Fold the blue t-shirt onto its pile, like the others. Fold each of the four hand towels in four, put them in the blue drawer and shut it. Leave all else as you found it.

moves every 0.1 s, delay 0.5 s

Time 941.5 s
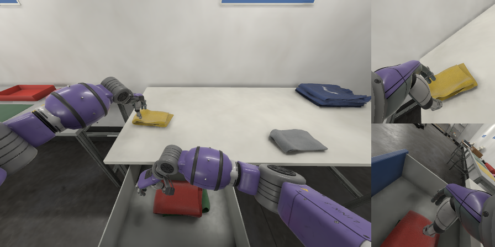C541 R471635302508600500400508500071t515504624i524590626m506590625r490540566e562581283 L444593383500599514499514401054t515488624i524419625m506418626r490460566e408549286 E500540

R529495495500500503500t500498500i500503500m500503500
R528495495499500502500t500494500i500505500m500506500
R526495495499500502500i500504500m500504500
R517496497
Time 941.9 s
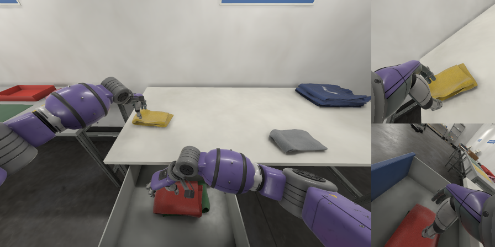C541 R483633300505600500400505500082t515498624i524595626m506595625r490540566e575581279 L444593383500599514499514401054t515488624i524419625m506418626r490460566e408549286 E500540

R506499499
hold
hold
hold
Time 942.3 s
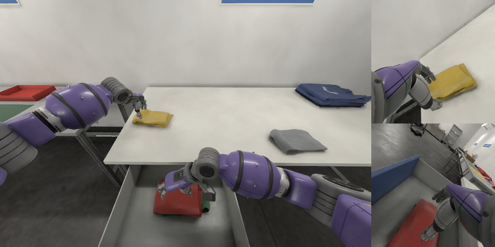C541 R495630297500600500400500501094t515492624i524601626m507601625r490540566e588578273 L444593383500599514499514401054t515488624i524419625m506418626r490460566e408549286 E500540

hold
hold
R499500500
hold
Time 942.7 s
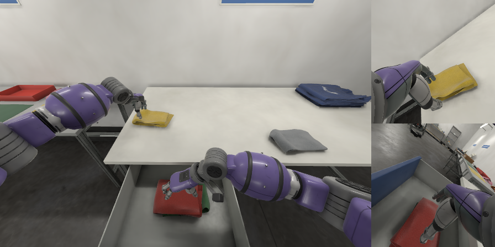C541 R496630297500600500400500501096t515491624i524602625m507602625r490540566e589578273 L444593383500599514499514401054t515488624i524419625m506418626r490460566e408549286 E500540

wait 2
R499511499
R499523498500500501500
R498528498
R498527499
R498527499500500501500
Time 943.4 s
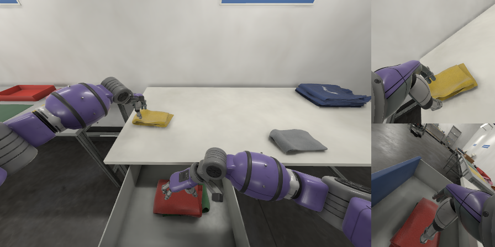C541 R496630297500600500400500501096t515491624i524602625m507602625r490540566e589578273 L444593383500599514499514401054t515488624i524419625m506418626r490460566e408549286 E500540

R499527499
R499520499e497505498
R500513500
R500509500
